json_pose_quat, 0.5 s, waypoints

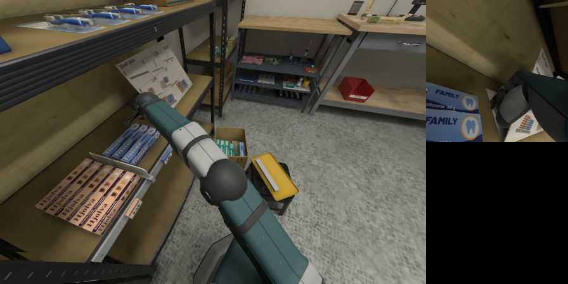R 237 805 709, 8 35 -93, 22 91 36, 0, tips 23 44 81, 17 47 124, 6 43 75. Base. Head 35 49. Camera 4 218 1129, 54 38 -75, 58 -81 0
{"arm": {"position": [0.237, 0.805, 0.709], "rotation": [0.021, 0.115, 0.976, 0.184], "gripper": 0.000, "thumb": [0.023, 0.044, 0.081], "index": [0.017, 0.047, 0.124], "middle": [0.006, 0.043, 0.075]}, "base": [0.000, 0.000, 0.000], "head": [0.618, 0.849]}

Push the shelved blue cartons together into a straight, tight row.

{"arm": {"position": [0.230, 0.803, 0.670], "rotation": [0.020, 0.112, 0.978, 0.176], "thumb": [0.022, 0.044, 0.080], "index": [0.017, 0.049, 0.125], "middle": [0.006, 0.043, 0.074]}, "head": [0.617, 0.849]}
